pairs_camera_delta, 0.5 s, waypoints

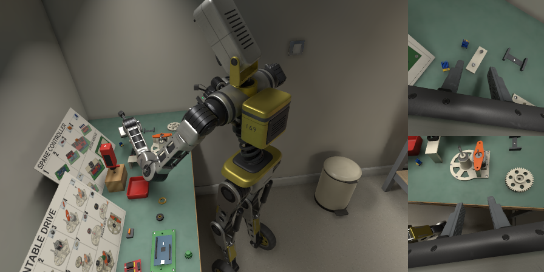R -52 -106 1386, -60 75 28, -34 -56 75, 42. L -392 -14 1403, -26 18 95, 90 -30 30, 44. Base. Camera 902, -6 -79 -61

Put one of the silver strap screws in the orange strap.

R: position x=+0 y=+0 z=+0 | L: position x=-8 y=+11 z=+32 rotation rx=-0.6 ry=+0.1 rz=+0.0 grip=-23
